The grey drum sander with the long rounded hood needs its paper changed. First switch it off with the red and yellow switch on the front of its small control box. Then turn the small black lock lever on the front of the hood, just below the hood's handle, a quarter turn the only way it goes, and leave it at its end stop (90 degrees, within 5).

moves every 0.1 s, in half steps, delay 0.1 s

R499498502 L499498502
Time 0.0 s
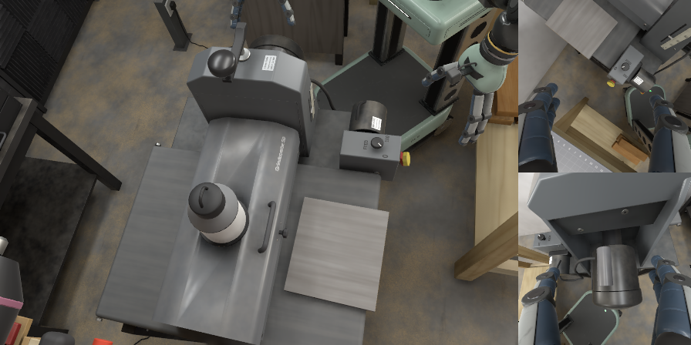C564 R474699441496580440403512523126t500425646i512574647m488574647e492659495 L568693363469595490463498593126t500575645i512426647m488426647e587646391

hold
hold
R498500499 L498498499
hold
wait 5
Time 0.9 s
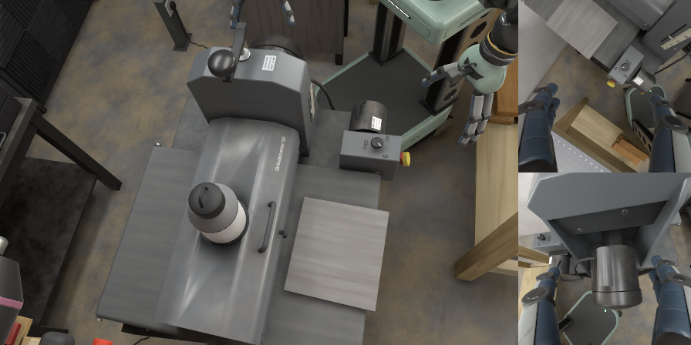C564 R474699441496580440403512523126t500425646i512574647m488574647e492659495 L568693362469595490463498593126t500575645i512426647m488426647e587646391

hold
hold
hold
hold
hold
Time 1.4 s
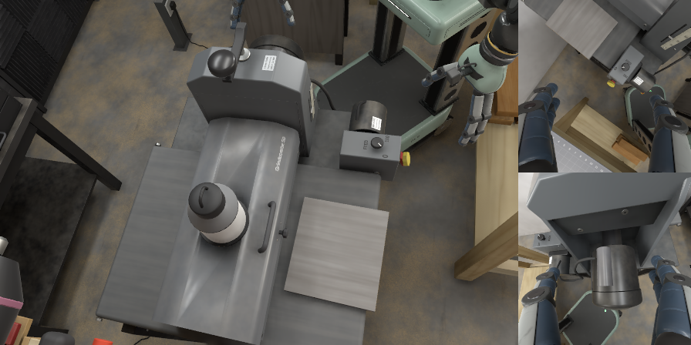C564 R474699441496580440403512523126t500425646i512574647m488574647e492659495 L568693362469595490463498593126t500575645i512426647m488426647e587646391

hold
hold
hold
hold
hold
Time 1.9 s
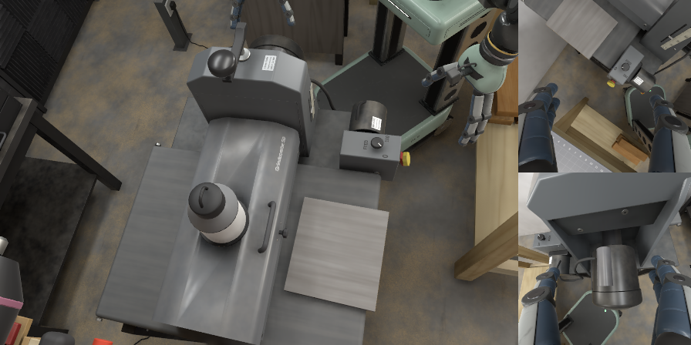C564 R474699441496580440403512523126t500425646i512574647m488574647e492659495 L568693362469595490463498593126t500575645i512426647m488426647e587646391

hold
hold
hold
hold
hold
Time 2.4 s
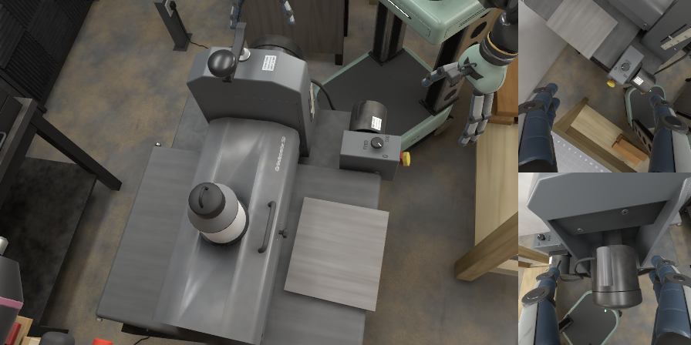C564 R474699441496580440403512523126t500425646i512574647m488574647e492659495 L568693362469595490463498593126t500575645i512426647m488426647e587646391

hold
hold
hold
hold
hold
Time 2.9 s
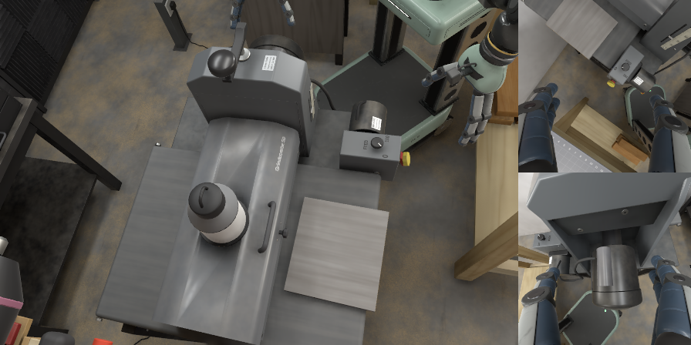C564 R474699441496580440403512523126t500425646i512574647m488574647e492659495 L568693362469595490463498593126t500575645i512426647m488426647e587646391

hold
hold
hold
hold
hold
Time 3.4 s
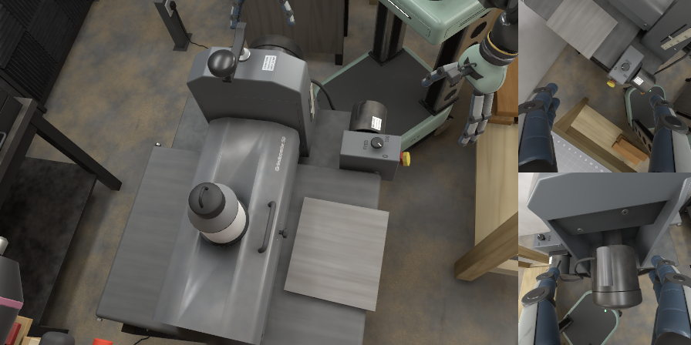C564 R474699441496580440403512523126t500425646i512574647m488574647e492659495 L568693362469595490463498593126t500575645i512426647m488426647e587646391

hold
hold
hold
hold
hold
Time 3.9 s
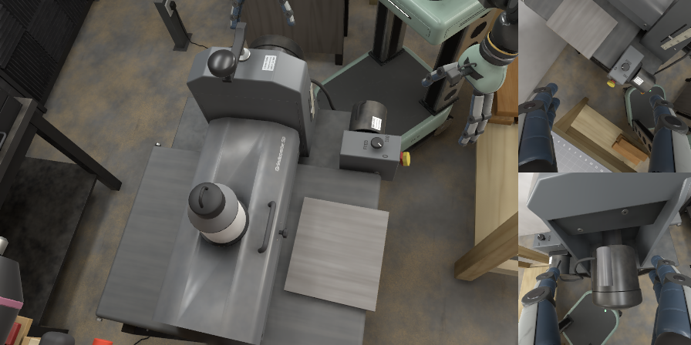C564 R474699441496580440403512523126t500425646i512574647m488574647e492659495 L568693362469595490463498593126t500575645i512426647m488426647e587646391

hold
hold
hold
hold
hold
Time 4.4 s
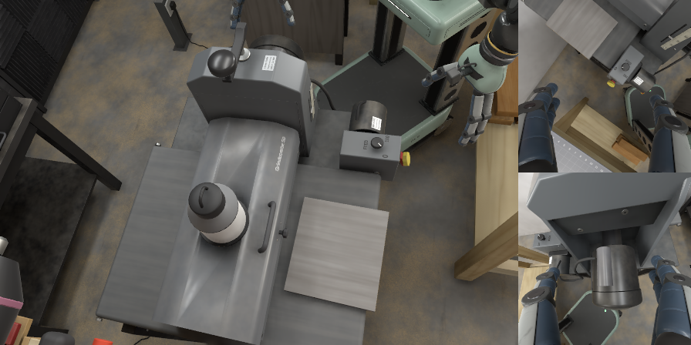C564 R474699441496580440403512523126t500425646i512574647m488574647e492659495 L568693362469595490463498593126t500575645i512426647m488426647e587646391

hold
hold
hold
hold
hold
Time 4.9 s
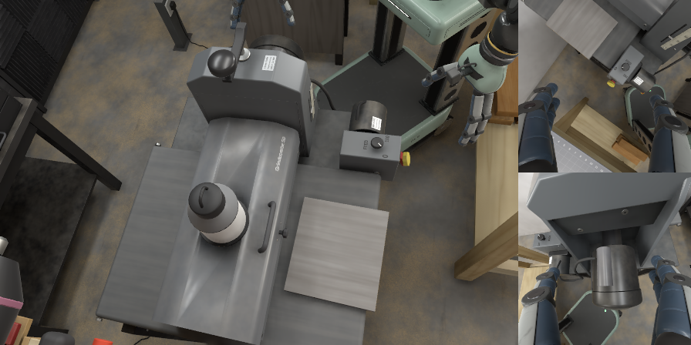C564 R474699441496580440403512523126t500425646i512574647m488574647e492659495 L568693362469595490463498593126t500575645i512426647m488426647e587646391

hold
hold
hold
hold
hold
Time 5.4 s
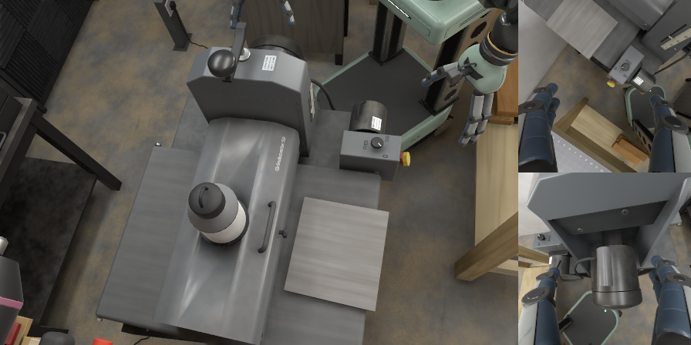C564 R474699441496580440403512523126t500425646i512574647m488574647e492659495 L568693362469595490463498593126t500575645i512426647m488426647e587646391

hold
hold
hold
hold
hold
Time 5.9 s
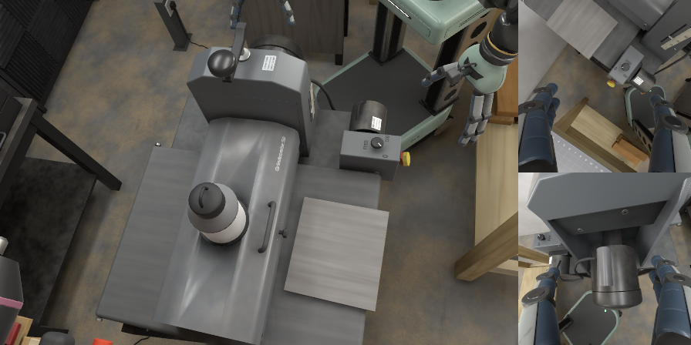C564 R474699441496580440403512523126t500425646i512574647m488574647e492659495 L568693362469595490463498593126t500575645i512426647m488426647e587646391

hold
hold
hold
hold
hold
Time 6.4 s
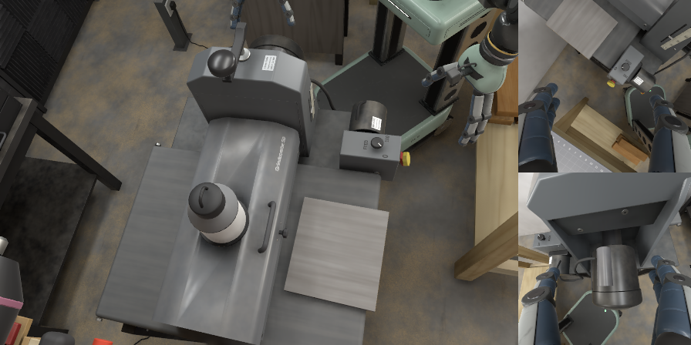C564 R474699441496580440403512523126t500425646i512574647m488574647e492659495 L568693362469595490463498593126t500575645i512426647m488426647e587646391

hold
hold
hold
hold
hold
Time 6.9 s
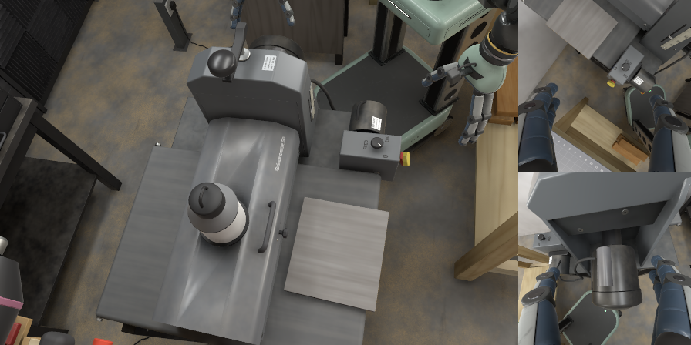C564 R474699441496580440403512523126t500425646i512574647m488574647e492659495 L568693362469595490463498593126t500575645i512426647m488426647e587646391

hold
hold
hold
hold
hold
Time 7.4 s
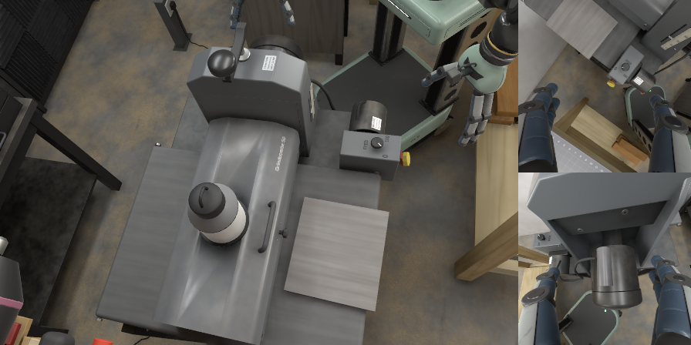C564 R474699441496580440403512523126t500425646i512574647m488574647e492659495 L568693362469595490463498593126t500575645i512426647m488426647e587646391

hold
hold
hold
hold
hold
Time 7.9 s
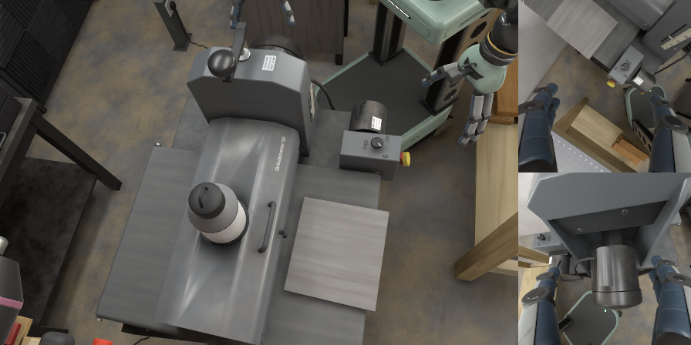C564 R474699441496580440403512523126t500425646i512574647m488574647e492659495 L568693362469595490463498593126t500575645i512426647m488426647e587646391

hold
hold
hold
hold
hold
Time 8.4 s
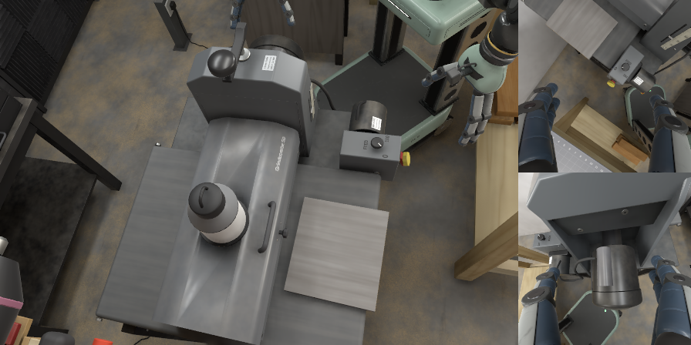C564 R474699441496580440403512523126t500425646i512574647m488574647e492659495 L568693362469595490463498593126t500575645i512426647m488426647e587646391

hold
hold
hold
hold
hold
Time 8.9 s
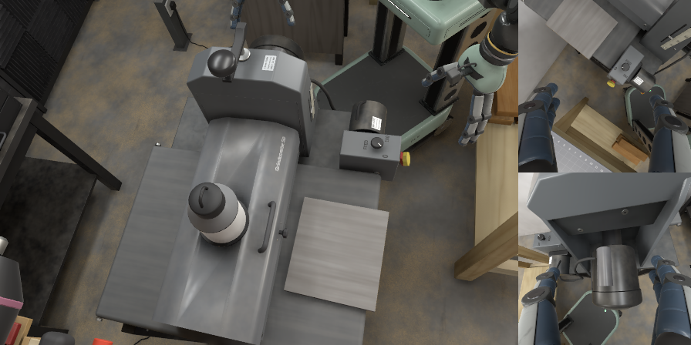C564 R474699441496580440403512523126t500425646i512574647m488574647e492659495 L568693362469595490463498593126t500575645i512426647m488426647e587646391

hold
hold
hold
hold
hold
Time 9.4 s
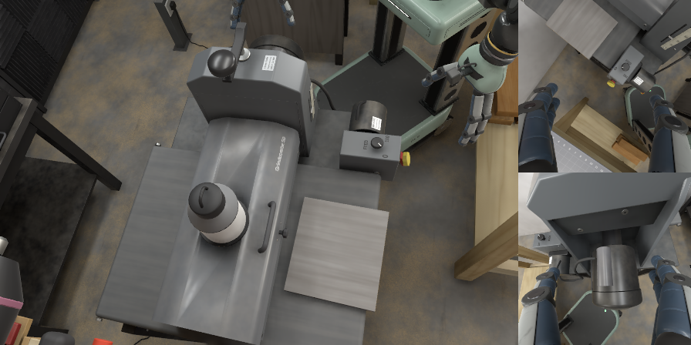C564 R474699441496580440403512523126t500425646i512574647m488574647e492659495 L568693362469595490463498593126t500575645i512426647m488426647e587646391

hold
hold
hold
hold
hold
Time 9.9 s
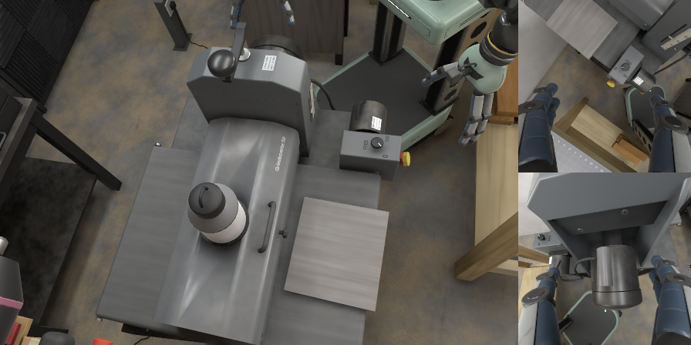C564 R474699441496580440403512523126t500425646i512574647m488574647e492659495 L568693362469595490463498593126t500575645i512426647m488426647e587646391

L501510502499502504500t500490500i500511500m500511500
L501526502497502512500t500488500i500512500m500512500
L505550504496506520500t500489500i500511500m500511500
L507570506494508527500t500492499i500511499m500511499
L509586507493510533500t500493500i500511500m500511500
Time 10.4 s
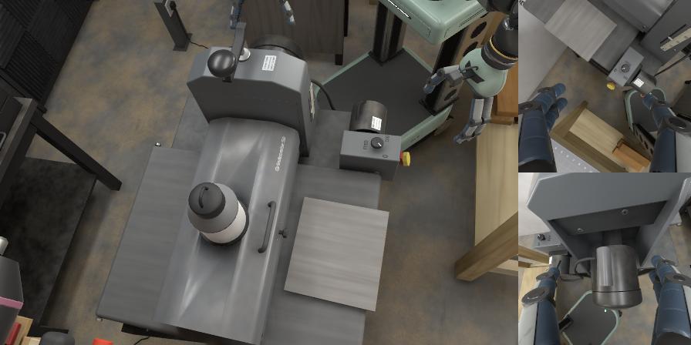C564 R474699441496580440403512523126t500425646i512574647m488574647e492659495 L568697363464592489465497594109t500564646i512438647m488438647e590651392

L510594509492510535500t500494500i500511500m500511500
L510598509492512537500t500494500i500512500m500512500
L510598507492512537500t500493500i500505500m500505500
L512598508492512535500t500492500i500505500m500505500
L512592508491512531500t500491500i500503500m500503500
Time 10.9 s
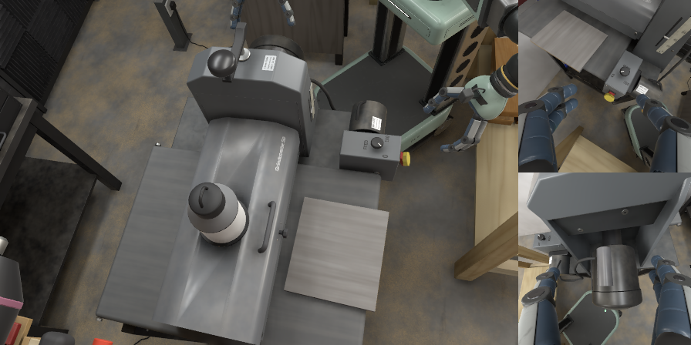C564 R474699441496580440403512523126t500425646i512574647m488574647e492659495 L570718364439578489475494597083t500554646i512454647m488454647e603674395

L510574509493510525500t500501500
L507554506495506517500t500493500i500510500m500510500
L503530503497504510500t500497500i500501500m500501500
hold
Lt500499500
